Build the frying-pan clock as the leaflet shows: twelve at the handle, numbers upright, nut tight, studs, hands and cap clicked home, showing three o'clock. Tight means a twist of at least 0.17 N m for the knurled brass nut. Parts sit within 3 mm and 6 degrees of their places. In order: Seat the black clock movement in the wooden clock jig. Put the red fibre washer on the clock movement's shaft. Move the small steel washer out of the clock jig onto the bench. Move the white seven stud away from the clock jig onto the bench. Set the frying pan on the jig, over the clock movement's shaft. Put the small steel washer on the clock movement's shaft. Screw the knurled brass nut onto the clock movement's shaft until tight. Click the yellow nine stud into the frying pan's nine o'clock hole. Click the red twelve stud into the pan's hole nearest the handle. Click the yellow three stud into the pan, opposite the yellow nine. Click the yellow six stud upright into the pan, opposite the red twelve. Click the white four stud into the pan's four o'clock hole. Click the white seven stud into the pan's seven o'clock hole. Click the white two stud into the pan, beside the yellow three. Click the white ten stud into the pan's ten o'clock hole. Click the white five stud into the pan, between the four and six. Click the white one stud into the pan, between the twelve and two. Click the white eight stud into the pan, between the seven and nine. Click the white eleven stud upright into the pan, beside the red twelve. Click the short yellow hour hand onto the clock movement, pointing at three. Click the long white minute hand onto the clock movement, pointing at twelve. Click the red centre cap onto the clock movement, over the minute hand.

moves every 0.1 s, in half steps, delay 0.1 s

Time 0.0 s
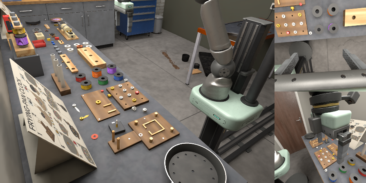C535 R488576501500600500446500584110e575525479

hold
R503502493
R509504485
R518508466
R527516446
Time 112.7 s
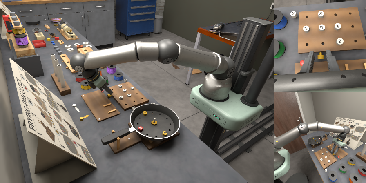C535 R475640449548582532555500417029e536577435

hold
R498514501500500500497
R500528500
R500534500
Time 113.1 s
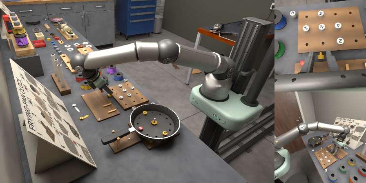C535 R474643449548582532555500417026e535578435

R499528498
R500518500
R500508500
hold
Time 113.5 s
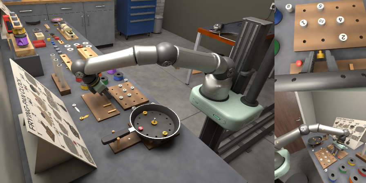C535 R475648449548582532555500417026e535580434

R500500500500500500497
hold
R500500500500500500496
hold
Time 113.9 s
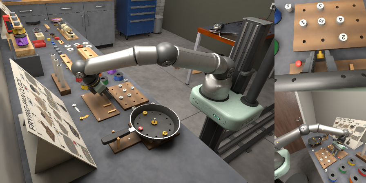C535 R475648449548582532555500417021e535580434

R500500500500500500497
hold
R500500500500500500491
R500500500500500500491
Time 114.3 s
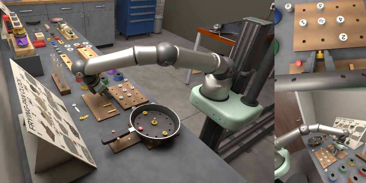C535 R475648449548582532555500417018e535580434

R500498500500500500491
R500490500
R500480500498498501500
R501478502492494510500
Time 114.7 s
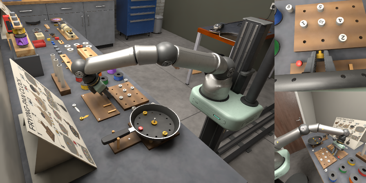C535 R475646449548582531556500417018e535579434

R502480503482490524500
R504484507470486539500
R507488507461480550500
R507490507455478551500
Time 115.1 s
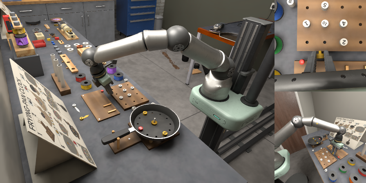C535 R475643450526595520563499422018e543562433

R507492510454478550500e570388573
R506496508462482540500
R505494504471488529500
R502498503472488523500
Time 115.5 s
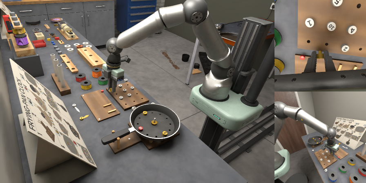C535 R477641451489599488575500434018e560537449

R503498508466486525500
R506500508456484531500
R507500507448480534500
R507502510444478535500
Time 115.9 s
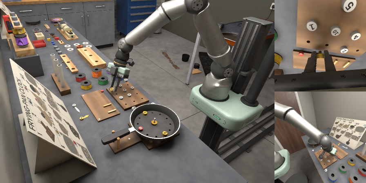C535 R478641453471585456583499444018e563532469

R506506508441478534500
R503508508453484526500
R501512504471490517500
R500512500486494507500
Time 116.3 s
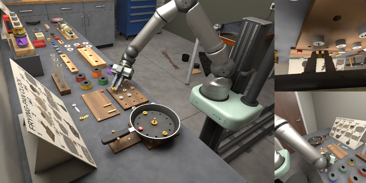C535 R479643454464559428589500455018e557538487

R498508501494498502500
hold
hold
R502500499500500500510
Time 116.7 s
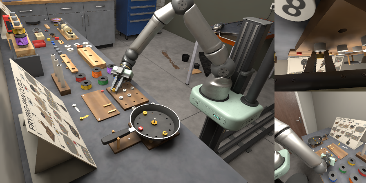C535 R479644454464557426590500456018e556540488

R502500499500500500504
R500500500
hold
hold
hold
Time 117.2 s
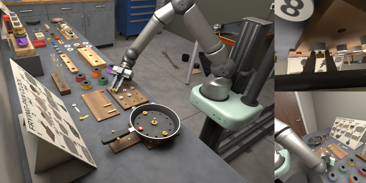C535 R479644454464557426590500456022e556540488

R500500500500500500503
hold
hold
R500496500503498498500
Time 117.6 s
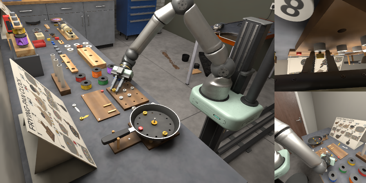C535 R479644454464557426590500456025e556540488

R500490500508494497504
R500488500522482493500
R501490502536468486500
R499490498548460485500
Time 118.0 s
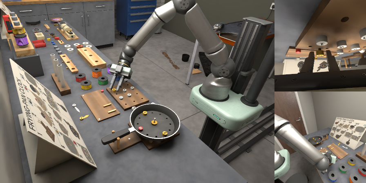C535 R479642454478570432595500469029e557538482

R498490501556456490500
R500492500559452495500
R500492500561452498500
R500492500559454502500
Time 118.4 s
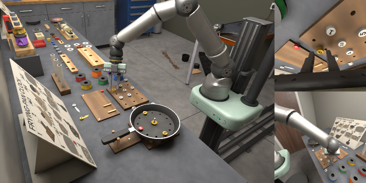C535 R479640454501594466600501504029e556537466

R500492500555456507500
R500496500544464509500
R502498499529476507500
R501500502514488503500
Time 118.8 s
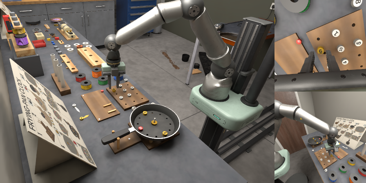C535 R479639454500600498595500530029e558536455

R500500500506496501500
hold
hold
R499510503
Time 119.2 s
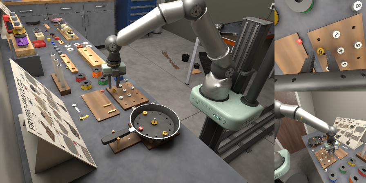C535 R479639454500600500595500532029e559536454

R501518504
R501522502
R500520500
R500514500
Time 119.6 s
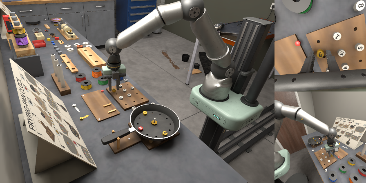C535 R479643455500600500595500532029e557538454

hold
hold
R500500500500502500471
hold
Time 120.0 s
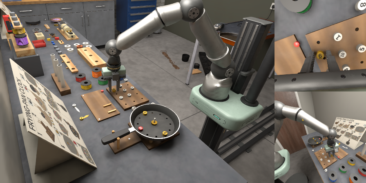C535 R479644455500600500595500532026e557538454

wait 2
R500498500
R500488500
R503472498500496500500
R519454485500484500500
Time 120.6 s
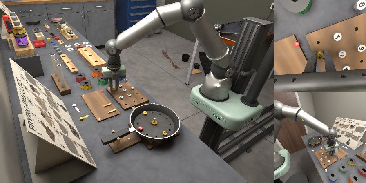C535 R479642455500600500595500531017e558537454

R538446470499470498500
R562456449499448498500
R583474433500432500500
R592486425500424500500
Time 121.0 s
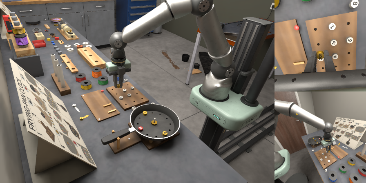C535 R490632446500600500581500559017e571528454

R592490425500422500500
R592492425500424500500
R593492424501424497500
R593492424501424497500
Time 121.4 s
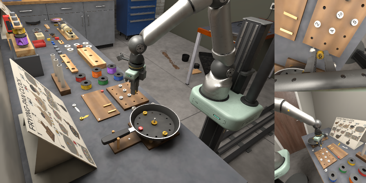C535 R508630431499600500540500592017e581523454

R592492425500424500500
R592494425500424500500
R588500427499426498500
R576520438499436498500
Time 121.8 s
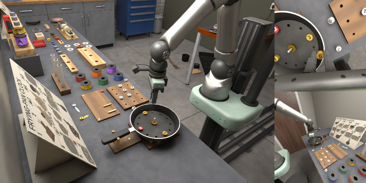C535 R528628414499600500482500598017e592519454

R559538451500452500500
R533542471500472500500
R512532490
R502516499
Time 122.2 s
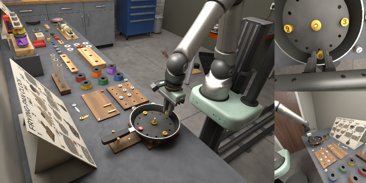C535 R542636403500600500446500584017e592519451

hold
R501500502500500500500
hold
hold
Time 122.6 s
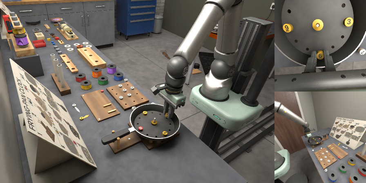C535 R542637403500600500446500584017e592519451

R498502501
R497506499502500499500
R497512499
R500516500
hold
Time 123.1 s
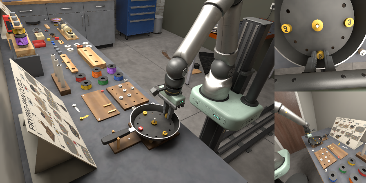C535 R541638403500600501446500584017e591520450

hold
R500500500
hold
R500502500
R500506500
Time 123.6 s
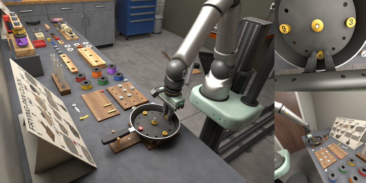C535 R542640403500600501446500584017e590520449

R500510500
R500512500
R500518500
hold
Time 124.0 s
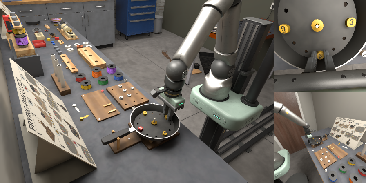C535 R542640403500600500446500584017e590520449

hold
R501510502
R501504502
R501502502
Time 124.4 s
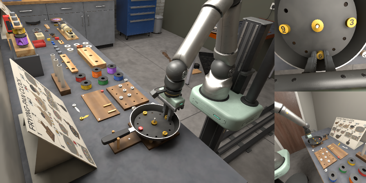C535 R542640403500600500446500584017e590520449

hold
hold
R501502502500500500510
R501502502500500500505
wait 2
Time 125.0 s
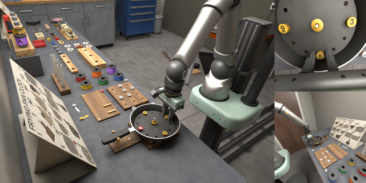C535 R542641403500600500446500584022e590520449

R500494500
R499482498
R492468506500496500507
R482458519500486500500
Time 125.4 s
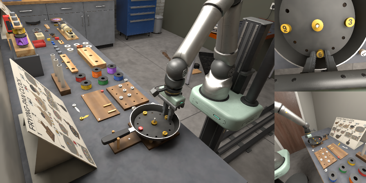C535 R541637404500600500445500584029e591519451

R463460539500470500500
R442476560500452500500
R427494575500440500500
R423504580500436500500
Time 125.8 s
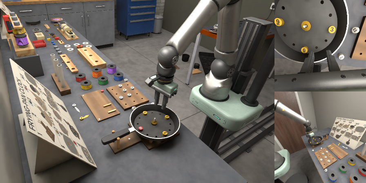C535 R529631416500600500421500561029e590519456

R425506578500436500500
R425506578500436500500
R425508578500436500500
R423512580501436502500
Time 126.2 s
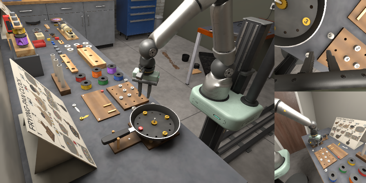C535 R513632434501600500401501516029e581522461

R432518571501442502500
R445528558500454500500
R463534539500468500500
R482530519501484502500
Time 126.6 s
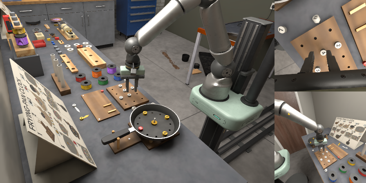C535 R500638447501600500402501480029e571527467

R494520506
hold
R500502500500500500500
hold
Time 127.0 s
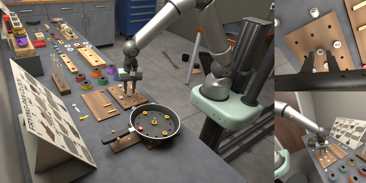C535 R500641448501600500402501478029e569528467

hold
R501508497
R501518497
R501522497500498500500
R502520499
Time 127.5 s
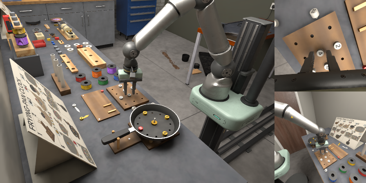C535 R500643447501600500403501478029e567529467

R500512500
hold
hold
R500500500499500503471
